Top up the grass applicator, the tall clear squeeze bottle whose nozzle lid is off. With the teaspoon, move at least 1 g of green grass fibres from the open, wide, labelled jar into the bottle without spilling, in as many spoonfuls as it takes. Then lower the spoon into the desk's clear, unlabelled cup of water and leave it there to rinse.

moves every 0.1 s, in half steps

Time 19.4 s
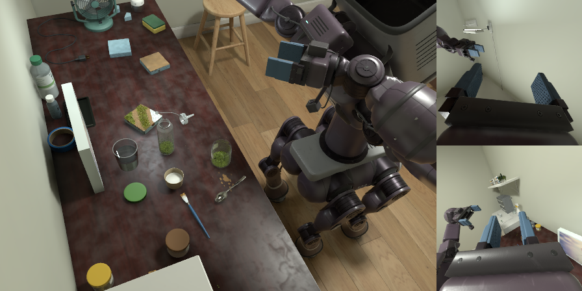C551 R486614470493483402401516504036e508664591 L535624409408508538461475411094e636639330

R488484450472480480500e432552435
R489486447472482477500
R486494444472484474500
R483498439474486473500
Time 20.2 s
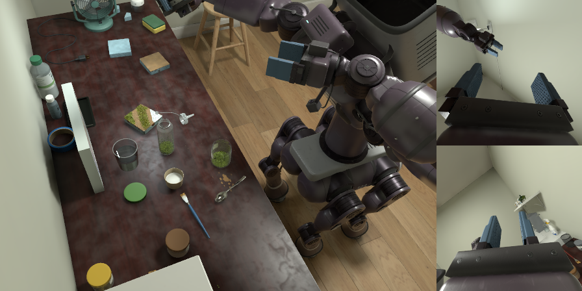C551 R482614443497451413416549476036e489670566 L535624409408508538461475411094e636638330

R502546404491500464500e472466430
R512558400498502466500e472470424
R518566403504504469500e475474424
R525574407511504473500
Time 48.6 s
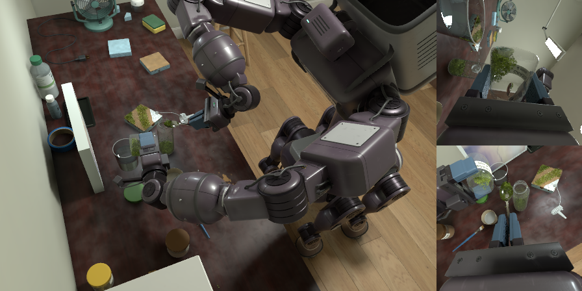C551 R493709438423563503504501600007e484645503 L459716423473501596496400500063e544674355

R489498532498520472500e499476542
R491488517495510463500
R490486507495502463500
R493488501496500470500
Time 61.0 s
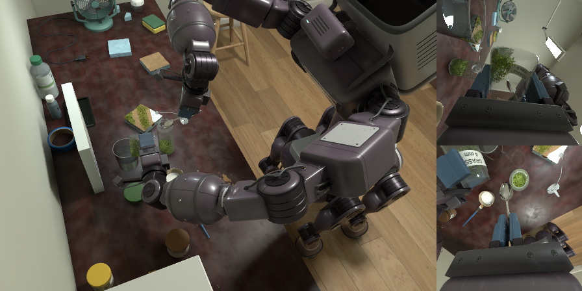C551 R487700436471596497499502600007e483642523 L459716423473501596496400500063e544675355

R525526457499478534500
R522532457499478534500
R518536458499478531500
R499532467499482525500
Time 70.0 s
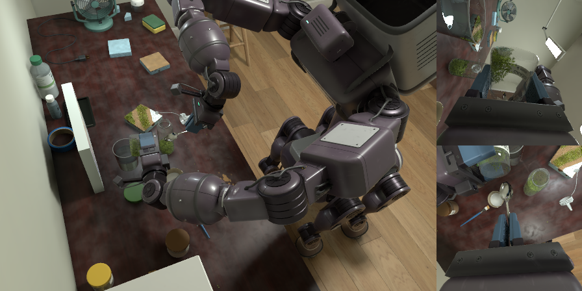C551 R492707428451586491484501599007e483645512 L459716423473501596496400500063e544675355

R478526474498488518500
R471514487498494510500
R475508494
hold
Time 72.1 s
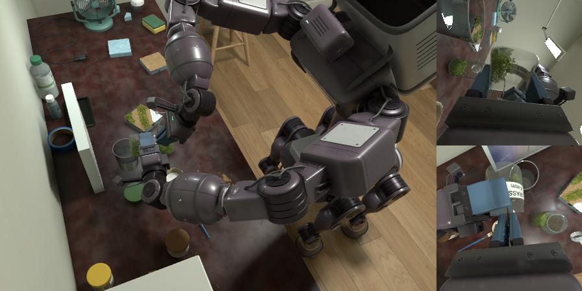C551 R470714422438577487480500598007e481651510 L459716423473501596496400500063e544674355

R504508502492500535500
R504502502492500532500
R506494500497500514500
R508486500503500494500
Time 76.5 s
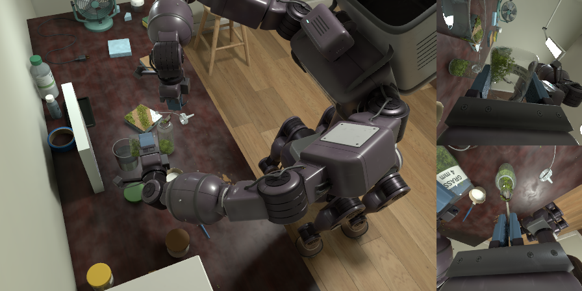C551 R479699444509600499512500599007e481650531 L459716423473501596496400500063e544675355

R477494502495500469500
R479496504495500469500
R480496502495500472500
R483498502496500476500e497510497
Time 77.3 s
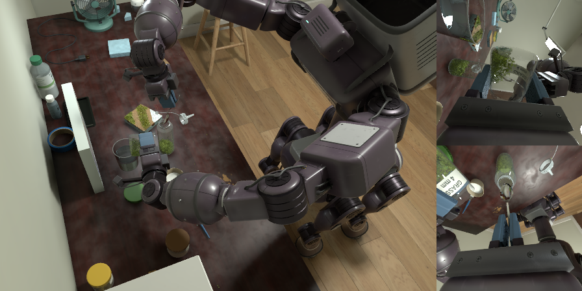C551 R476698444523597497513500599007e481653531 L459716423473501596496400500063e544674355

R527500496506500538500
R527498496506500538500
R523496495505500537500
R523496492503498538500
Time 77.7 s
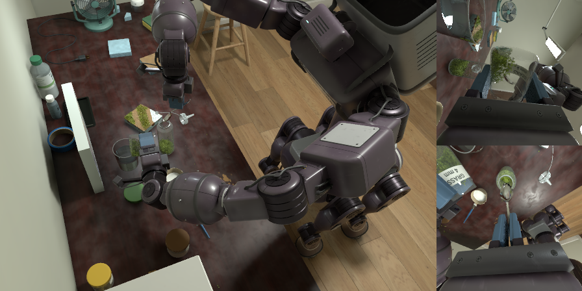C551 R481697443496600500513500599007e482648531 L459716423473501596496400500063e544675355

R523500484502492537500e506472475
R526506472501488535500
R528512462499482534500
R526518458499480534500
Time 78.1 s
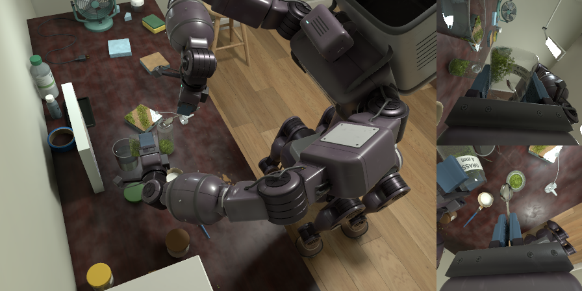C551 R486699438472596499502502600007e483644525 L459716423473501596496400500063e544675355

R524522458499478534500
R524526458498478532500
R522532459498478532500
R517536459499480531500
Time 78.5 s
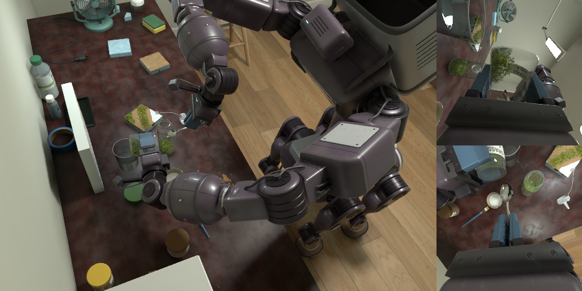C551 R491703430454588492489503599007e483644514 L459716423473501596496400500063e544675355

R498534466499484525500e505506453
R481526474500488517500
R471514487498494510500
R475508494
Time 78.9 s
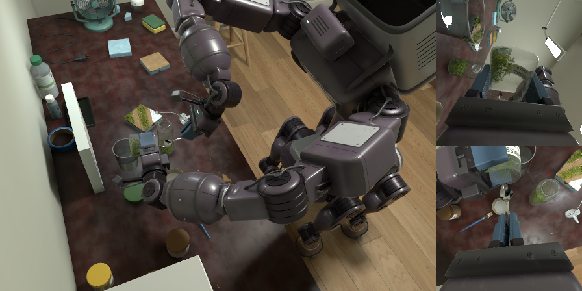C551 R488709425443581487480501598007e483646508 L459716423473501596496400500063e544674355

hold
hold
hold
R500500500
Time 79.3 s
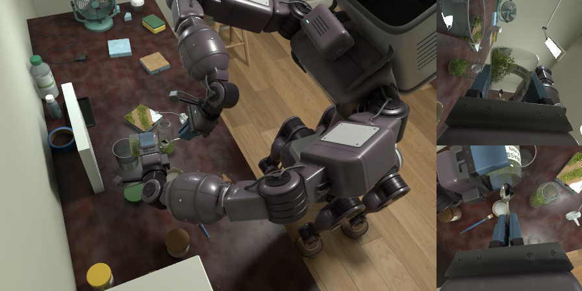C551 R487709424443581487480501598007e483646508 L459716423473501596496400500063e544674355

hold
hold
R497502500496500498500
R493502501487500498500
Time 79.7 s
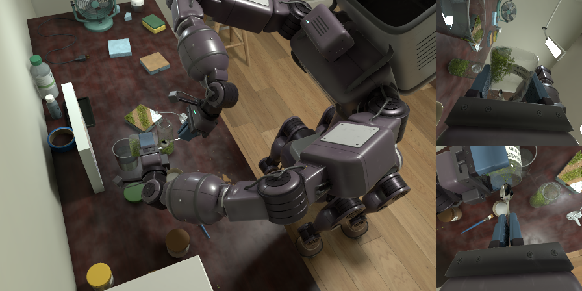C551 R486709424444581486480503598007e483646509 L459716423473501596496400500063e544675355

R484506501477502497500
R479508501470502495500
R477512499466502494500
R477512502463500493500
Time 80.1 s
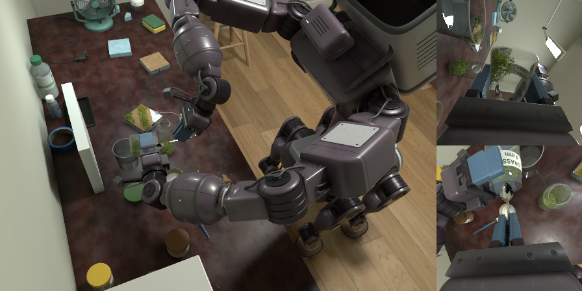C551 R482711424447579470482524595007e481651517 L459716423473501596496400500063e544675355

R476510501462500495500
R473508501463502496500
R470508498466502496500
R469506496469500496500
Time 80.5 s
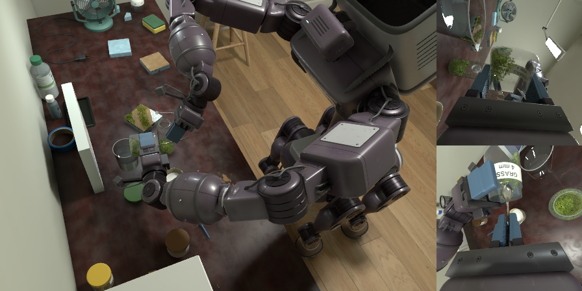C551 R477713424449571452483547587007e479658527 L459716423473501596496400500063e544674355

R469504496479500498500
R472502497
R476502495499502501500 L500500500501500501500
R480504497504504507500 L500500500
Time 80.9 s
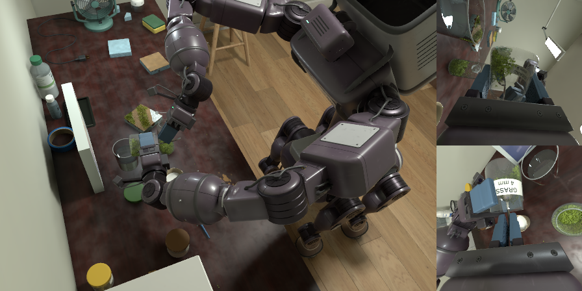C551 R472713423449568447484553584007e479661531 L459716423473501596496400500063e544675355

R492506497510508516500e499494470
R502504496515510524500
R509500497524508522500
R511500500531504515500
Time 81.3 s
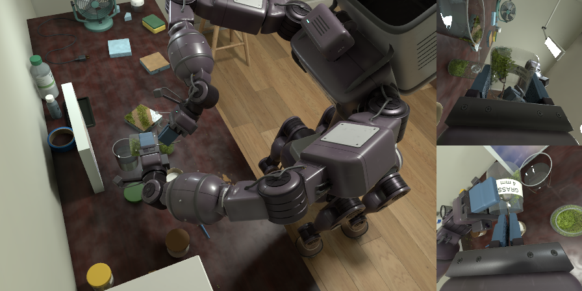C551 R472714423437566459482539590007e479660524 L459716423473500596496400499063e544675355

R510496499535502508500
R513494499538500505500
R513492502538498502500
R513494502537498498500
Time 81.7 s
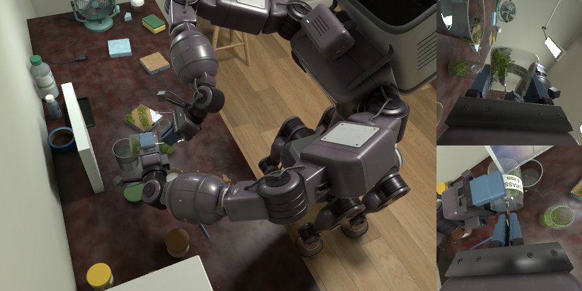C551 R474713423434572476481514597007e480654515 L459716423473500596496400499063e544675355

R514496500536498494500e509470461
R513494499534498489500
R510494499534498487500
R504494499533500488500
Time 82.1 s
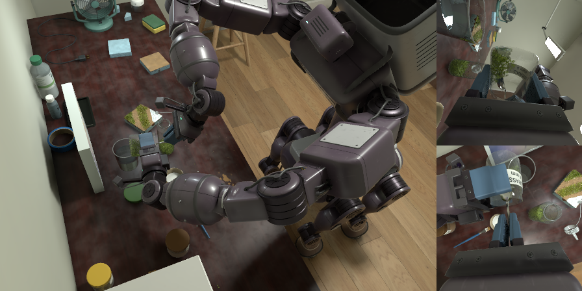C551 R476712423440580494480492598007e482649507 L459716423473500596496400499063e544675355

R496498496527500491500
R485500495519500493500
R475502497509500497500
R473502498501500501500
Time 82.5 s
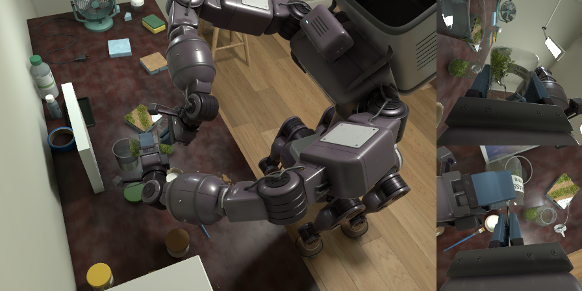C551 R472712422443582503479482596007e483649503 L459716423473500596496400499063e544675355

R483504500494498514500
R493508501491496525500
R503510503487494532500
R504508502484496532500e500500500
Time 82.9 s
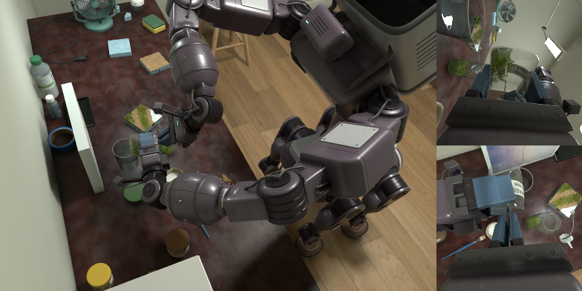C551 R471714422430571496479485597007e483650503 L459716423473500596496400499063e544675355

R504504502480496528500e500500503
R504500502480498522500
R506492503484500501500
R507484502492502480500
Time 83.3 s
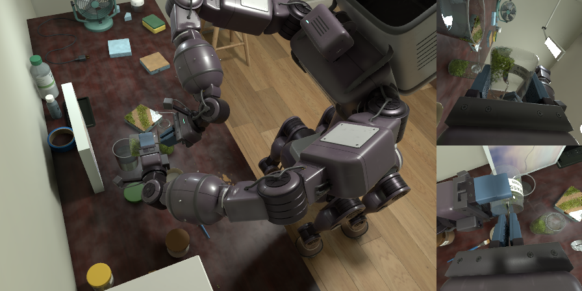C551 R472713423424564487479495598007e483650504 L459716423473500596496400499063e544675355

R507478499497502467500
R513482499498500469500
R523494503495500489500
R534508506494500511500
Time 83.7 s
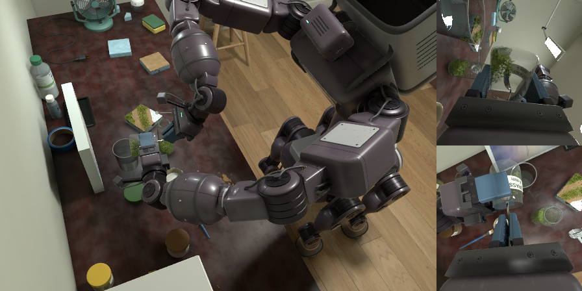C551 R476711423434574486480501598007e482649509 L459716423473501596496400499063e544675355

R544516505495500527500
R545514504495500530500
R551510507495500524500e508500462
R555502508497502514500
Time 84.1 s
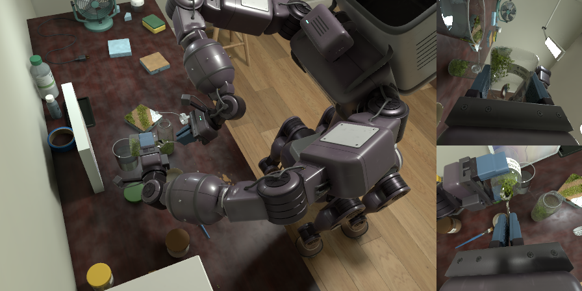C551 R485713425422561483479501598007e483650503 L458716423473500596496400499063e544675355

R556494513500504508500
R550488518501508504500
R530476537500520500500
R510468554500532497500e507468510
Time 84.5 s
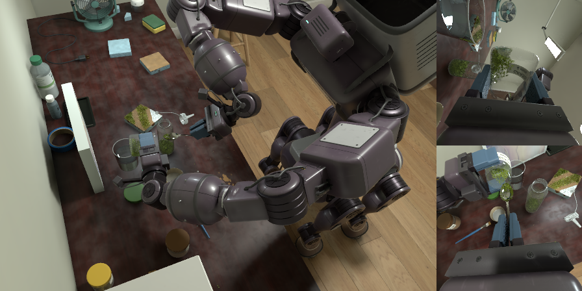C551 R494710430420559490489501599007e484648499 L459716423473500596496400499063e544675355

R496480565500538494500e508458517
R491500563502536493500e508462517
R489506549502528482500e499482531
R489498529499518470500e493492548
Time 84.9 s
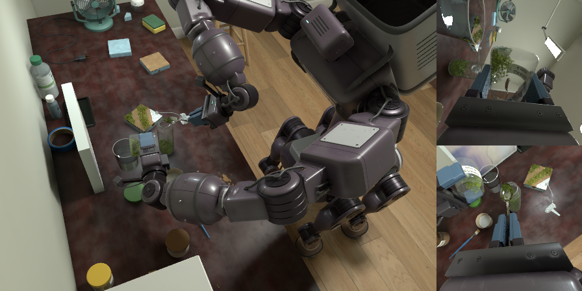C551 R492709441423564507509500600007e485642503 L459716423473500596496400499063e544675355

R490488512495508463500e492498558
R491486505495502463500e493498556
R491488503496500470500e495500544
R493494501496500479500e498500527
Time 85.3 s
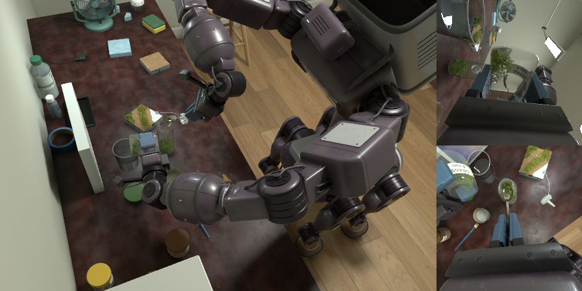C551 R490707442442581508513499599007e484641514 L459716423473501596496400499063e544675355

R496496498
hold
hold
hold
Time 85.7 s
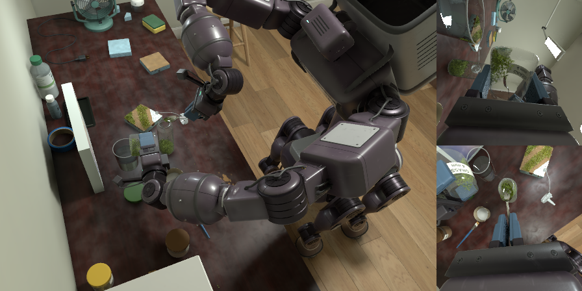C551 R490706442444583507513500599007e484641516 L459716423473500596496400499063e544675355

R500502500
hold
R500498500499500499500
R499496501499500493500
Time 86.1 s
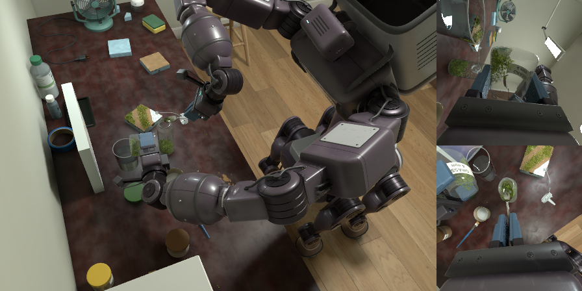C551 R490706442445583507513500599007e484641516 L459716423473500596496400499063e544675355

R494494503499500487500
R489490503496500476500
R483484502495500466500
R482482504494500462500
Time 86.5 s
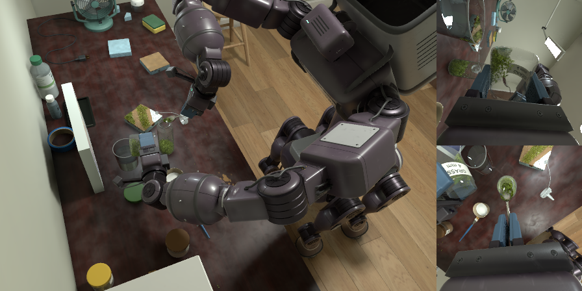C551 R487704443461592505513500599007e483642521 L459716423473500596496400499063e544675355

R479484504495500460500
R479486504495500460500
R477486502494500462500 L500500500
R477486505494500462500
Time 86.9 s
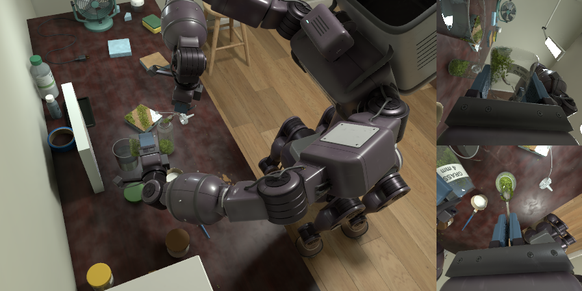C551 R484701443484599502513500599007e482645528 L459716423473500596496400499063e544675355

R476488504494500462500
R476492504495500463500e497516514
R477494502495500466500e497514508
R477494502495500469500
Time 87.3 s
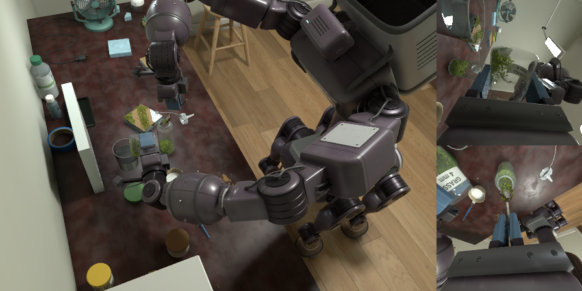C551 R478699444513599498513500599007e482649531 L459716423473500596496400499063e544675355

R479494504495500469500
R479496504495500469500
R482496501496500473500
R490498501
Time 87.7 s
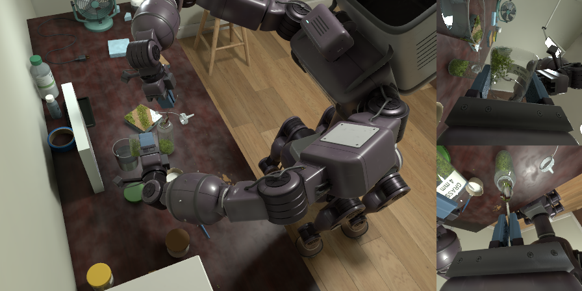C551 R474698444532595496513500599007e481653531 L459716423473501596496400499063e544675355

R501496499501500501500
R514498500502500520500
R523498498503500533500
R527498496505500537500e508466500
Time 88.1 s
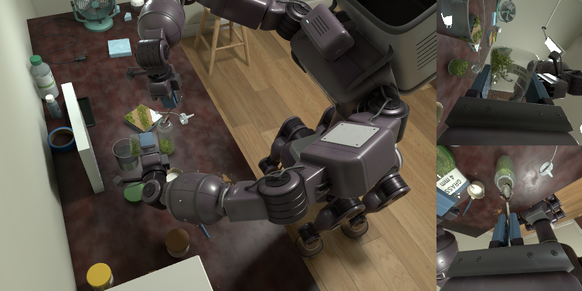C551 R477698444518598497513500599007e481651532 L459716423473500596496400499063e544675355

R526498495506500538500
R526496495506500538500
R524498493505498540500
R524500485503492538500
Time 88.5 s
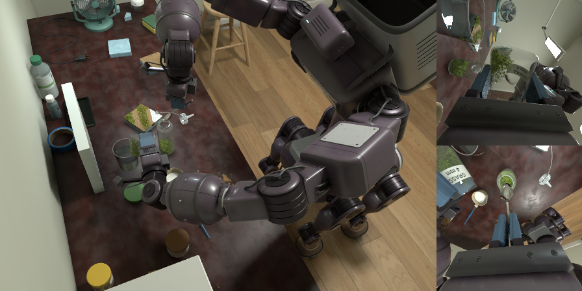C551 R482697443491600501512500599007e483645530 L459716423473500596496400499063e544675355

R526506472502488537500
R526510464501482535500e504482455
R526516458499480534500e504484452
R526520458498478532500
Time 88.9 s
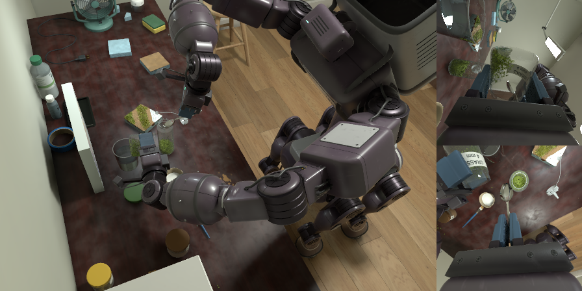C551 R487700436467594498499502600007e483642522 L459716423473500596496400499063e544675355

R525526457498478532500
R524532458498478532500
R518534458498480532500
R501532466499484525500
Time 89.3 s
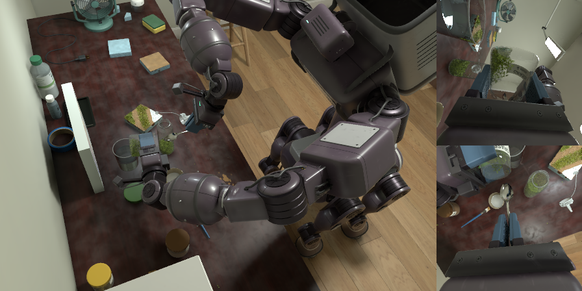C551 R492706427448585490484502599007e484642511 L459716423473500596496400499063e544675355

R481526474498488518500
R471516487500492508500
R475508494
R486500497
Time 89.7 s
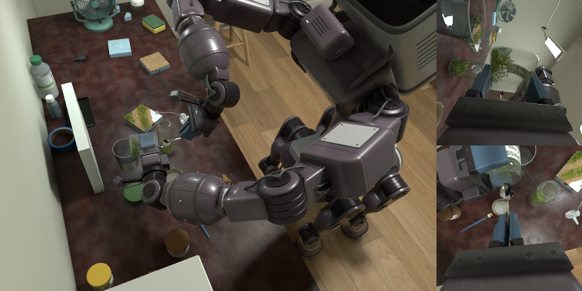C551 R487709425444582488479501598007e483645508 L459716423473500596496400499063e544675355

hold
hold
hold
R494504500
R484506498
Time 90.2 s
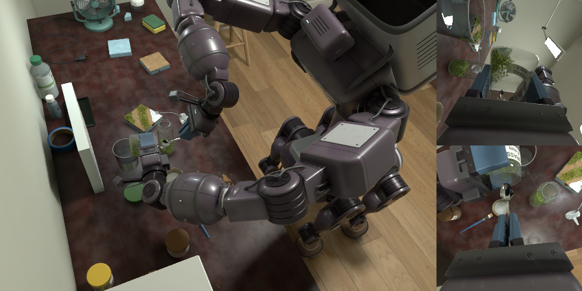C551 R487709424444582488479501598007e483645508 L459716423473500596496400499063e544675355

R472512497
R463516496e499506501
R460516496
R462510495500502500500
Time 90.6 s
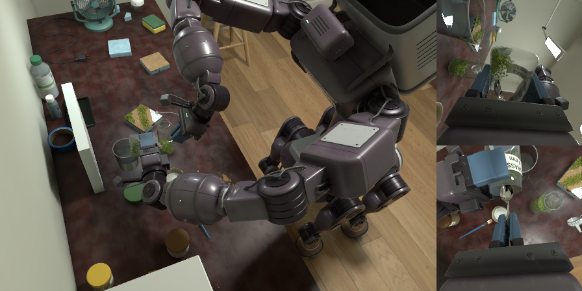C551 R480712424444582488479500598007e483646509 L459716423473500596496400499063e544675355

R465506495
R468504495500500500500
R469502496
R473500498
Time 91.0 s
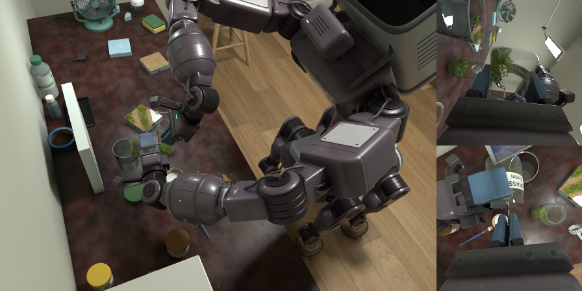C551 R473713423444582488480500598007e482648509 L459716423473500596496400499063e544675355

R479502498498500507500
R486506500498500516500
R494508500497500525500
R503508500494500531500
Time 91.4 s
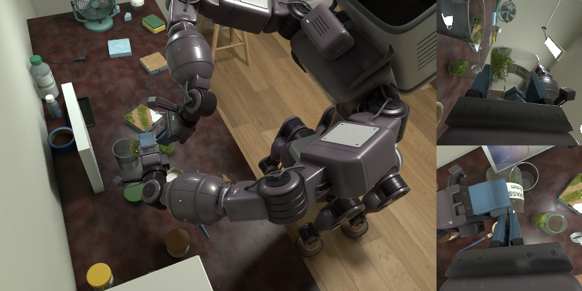C551 R470714422437576487480500598007e482649509 L459716423473500596496400499063e544675355

R506506500492500535500
R506504500494500531500
R504496499
R506488500502500496500e503486500
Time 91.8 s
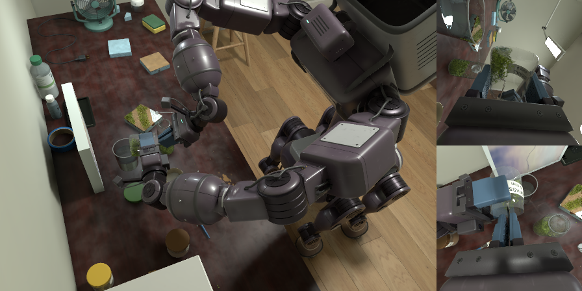C551 R471714422423562484480500598007e482650506 L459716423473500596496400499063e544675355

R506480500505500479500e503478511
R507478502505500470500e502480517
R510482502505500473500
R518490502503500483500
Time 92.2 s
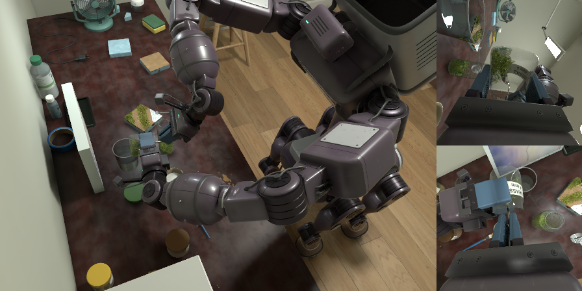C551 R473711423434574486480500598007e483646508 L459716423473500596496400499063e544675355

R528502503500500503500
R537514504497500523500
R541518505495500532500
R545516504494500531500
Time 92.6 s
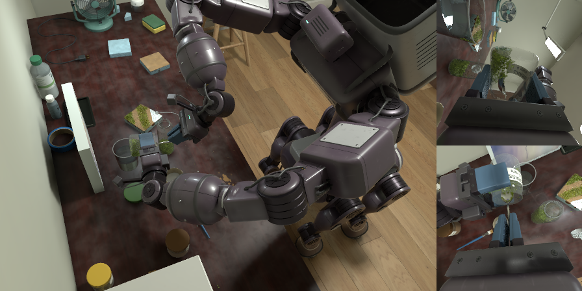C551 R479712423427567485480500598007e483647505 L459716423473500596496400499063e544675355

R549508505495500521500
R555502508497502511500
R553492515500506506500
R546484525500512503500e509486483
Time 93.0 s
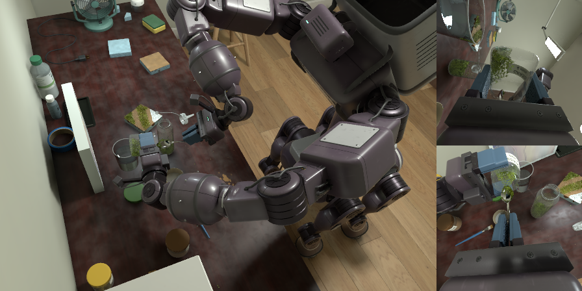C551 R490713426420558485481500598007e484648499 L459716423473500596496400499063e544675355

R527474543500522500500
R510470557500532497500
R496486565500536494500e501478524
R494504561502534490500e504476518
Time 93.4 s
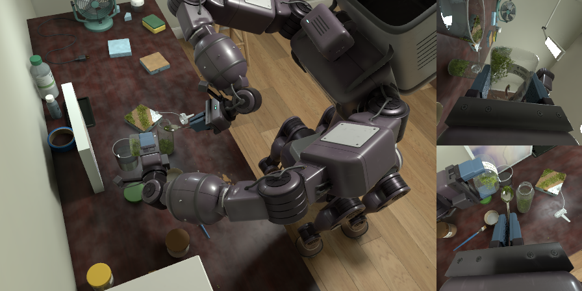C551 R493708436420560499500501600007e485644501 L459716423473501596496400499063e544675355

R493506545499526482500e499480531
R494498528496516470500
R490490512495506463500
R490486504495502463500
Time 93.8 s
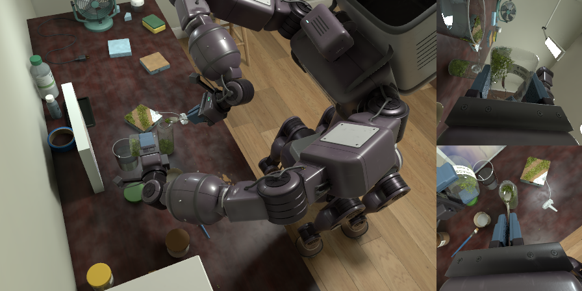C551 R491708442432573509513500599007e484641509 L459716423473501596496400499063e544675355

R493486498496500470500
R494492500498500480500
hold
R499498501499500496500
